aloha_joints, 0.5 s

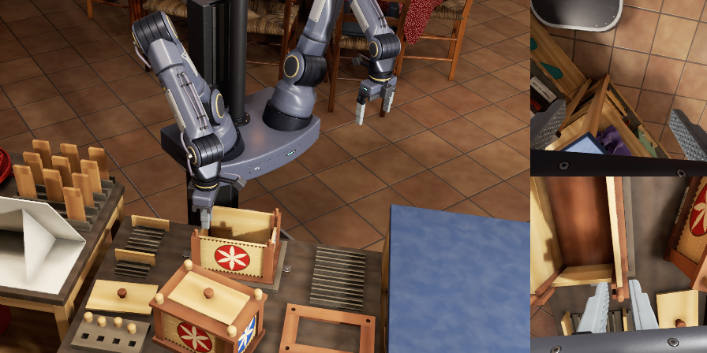R joints 48 12 25 113 -30 51 133, 351 -389 201, 0 0 -100, 66 -75 0, 21. L joints -6 1 -1 120 -22 63 16, 332 240 282, 0 0 -100, 0 100 0, 110. Torso joints 477. Base. Camera 1396 -1118 1350, -59 52 -62, 63 77 4
[-0.104, 0.010, -0.016, 2.092, -0.388, 1.105, 0.276, 1.00, 0.838, 0.211, 0.429, 1.978, -0.531, 0.890, 2.318, 0.19, 0.477, 0.000, 0.000, 0.000]

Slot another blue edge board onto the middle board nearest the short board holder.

[-0.104, 0.011, -0.016, 2.092, -0.389, 1.105, 0.276, 1.00, 1.159, 0.182, 0.253, 2.044, -0.414, 0.680, 1.797, 0.19, 0.477, 0.000, 0.000, 0.000]
